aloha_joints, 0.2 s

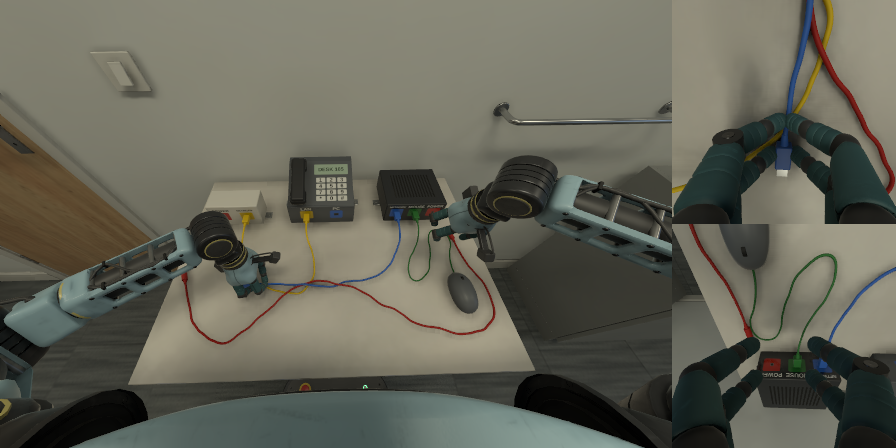R joints 68 79 -71 134 67 -81 -35, 426 -280 140, 34 -4 -94, 1 100 -4, 44, tips 19 -30 131, 19 30 131, -19 30 131, -19 -30 131. L joints 34 58 -56 126 61 -88 64, 360 194 17, 1 -7 -100, -100 -9 0, 0, tips 19 7 130, 19 -4 131, -19 -13 130, -19 13 131. Torso joints 679. Base. Head -2 53. Camera 127 -3 571, 60 -2 -80, -3 -100 0
[0.601, 1.016, -0.980, 2.195, 1.065, -1.544, 1.113, 0.00, 0.019, 0.007, 0.130, 0.019, -0.004, 0.131, -0.019, -0.013, 0.130, -0.019, 0.013, 0.131, 1.189, 1.377, -1.245, 2.331, 1.177, -1.415, -0.607, 0.39, 0.019, -0.030, 0.131, 0.019, 0.030, 0.131, -0.019, 0.030, 0.131, -0.019, -0.030, 0.131, 0.679, 0.000, 0.000, 0.000, -0.030, 0.925]

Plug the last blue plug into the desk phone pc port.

[0.601, 1.016, -0.980, 2.195, 1.064, -1.544, 1.113, 0.16, 0.019, 0.018, 0.131, 0.019, -0.018, 0.131, -0.019, 0.036, 0.080, -0.019, -0.037, 0.078, 1.189, 1.376, -1.245, 2.331, 1.177, -1.415, -0.607, 0.39, 0.019, -0.030, 0.131, 0.019, 0.029, 0.131, -0.019, 0.030, 0.131, -0.019, -0.030, 0.131, 0.679, 0.000, 0.000, 0.000, -0.032, 0.923]
